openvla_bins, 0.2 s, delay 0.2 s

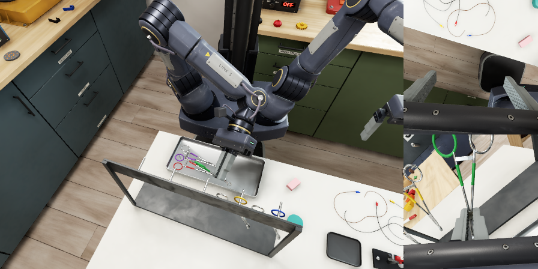R 48 107 658, -41 90 -13, -64 -19 75, 7. L 466 5 608, 3 58 82, -99 -8 9, 110. Camera 730, -3 -58 -82

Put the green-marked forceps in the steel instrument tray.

128 120 140 145 152 127 0 128 128 128 128 128 128 255
